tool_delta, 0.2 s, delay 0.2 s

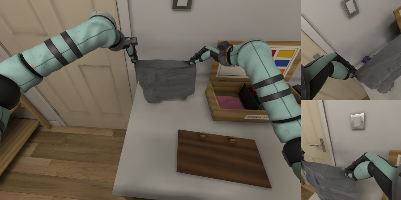R 159 305 488, -75 65 12, 9 -8 99, 0, tips 13 36 105, 18 41 105, 4 36 105. L -67 305 508, 26 96 6, -9 9 -99, 0, tips 12 -39 104, 19 -42 105, 2 -38 105. Base. Head 5 38. Camera 563, -1 73 68, 100 1 0

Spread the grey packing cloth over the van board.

R480465520499494498501t503527485i496480489m501492494 L490535526501500500500t504474486i496521489m502509495 B500500500
